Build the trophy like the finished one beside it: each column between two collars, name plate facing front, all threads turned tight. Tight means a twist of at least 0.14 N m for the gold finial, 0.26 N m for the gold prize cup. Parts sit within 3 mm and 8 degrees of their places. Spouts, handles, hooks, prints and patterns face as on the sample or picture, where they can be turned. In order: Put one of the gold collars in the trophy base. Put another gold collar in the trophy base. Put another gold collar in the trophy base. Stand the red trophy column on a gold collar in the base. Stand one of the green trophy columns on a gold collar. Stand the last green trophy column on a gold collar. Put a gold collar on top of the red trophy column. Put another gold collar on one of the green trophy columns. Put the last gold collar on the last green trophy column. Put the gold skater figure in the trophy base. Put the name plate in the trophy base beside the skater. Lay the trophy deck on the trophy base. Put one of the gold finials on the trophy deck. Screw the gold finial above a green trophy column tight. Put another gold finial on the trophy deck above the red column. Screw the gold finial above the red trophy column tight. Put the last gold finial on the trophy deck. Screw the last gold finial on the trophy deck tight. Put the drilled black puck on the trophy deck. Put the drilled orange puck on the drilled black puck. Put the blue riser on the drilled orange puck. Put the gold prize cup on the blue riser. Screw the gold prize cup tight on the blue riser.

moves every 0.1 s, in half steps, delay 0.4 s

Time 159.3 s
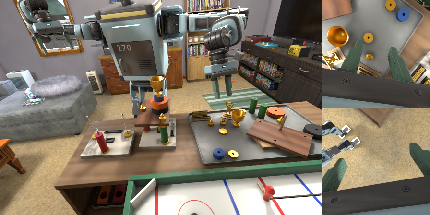C532 R371530448519596482435498424110e312509509 L558580387512594467407500464044e591517468

L598538531496480498500e512506545
L598538531498482498500e510506541
L596538531498482500500e507508535
L590532528496482500500
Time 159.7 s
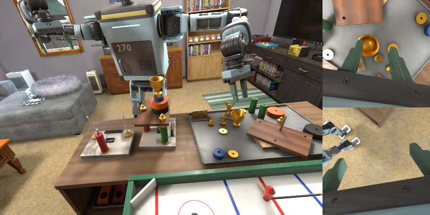C532 R371530448519596482435498424110e312509509 L579588394518593467413500451044e595518481

L584536530498484498500
L566526522498488498500
L545518514498492498500
L523510508
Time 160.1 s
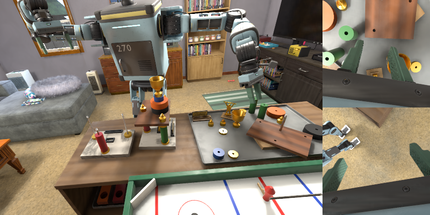C532 R371530448519596481435498424110e311509509 L600596401524592468420500439044e597520489

L508502503
hold
hold
L498516498500498500500
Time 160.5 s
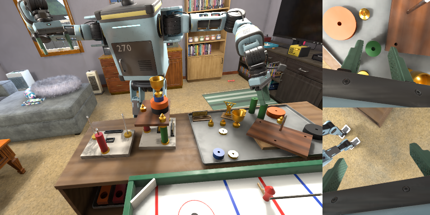C532 R371530448519596482435498424110e312509509 L612601405527591469425500433044e598520492

L498534498
L498542498
L500536500
L500522500
hold
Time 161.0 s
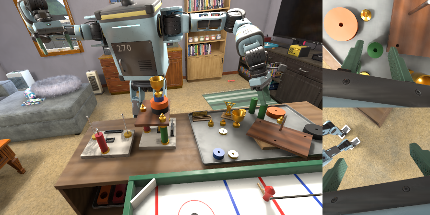C532 R371530448519596482435498424110e312509509 L613603405528591469426500433044e597520492

hold
L500500500500500500482
L500502500
hold
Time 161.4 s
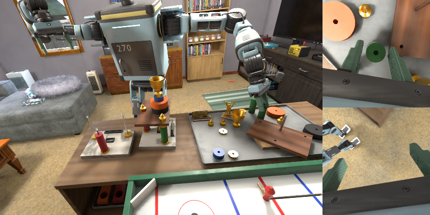C532 R371530448519596482435498424110e312509509 L613610405528591470426500433044e597520488

hold
hold
hold
L500480500
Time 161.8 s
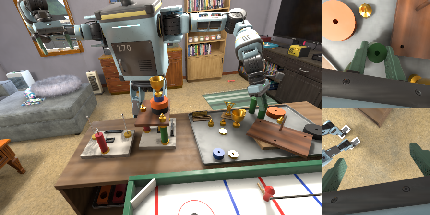C532 R371530448519596482435498424110e312509509 L613610405528591469426500433029e597520488

L498456500
L485430493
L467420483e503502516
L443428469500498500500
L422446457
L410458450500498500500
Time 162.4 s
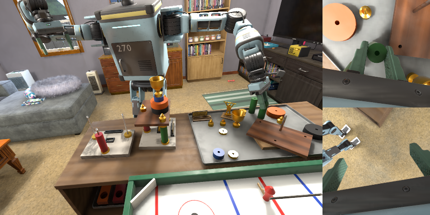C532 R371530448519596482435498424110e312509509 L612606405528591469426500433029e597519490

L408462450500496500500
L406464451
L406464451500498500500
L408464452500498500500
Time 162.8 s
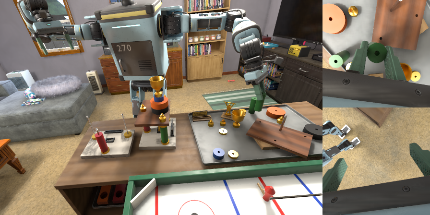C532 R371530448519596482435498424110e312509509 L601591399528591470426500432029e597519489

L408464450500496500500
L408464450e463484422
L408464450500498500500
L406462451500498500500
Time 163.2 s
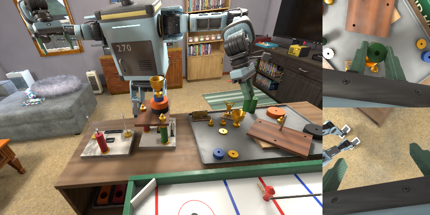C532 R371530448519596482435498424110e312509509 L581583388529591470428500431029e594518475

L404468455502496500500
L403468459
L401470463500498500500e440480434
L398472471498498500500
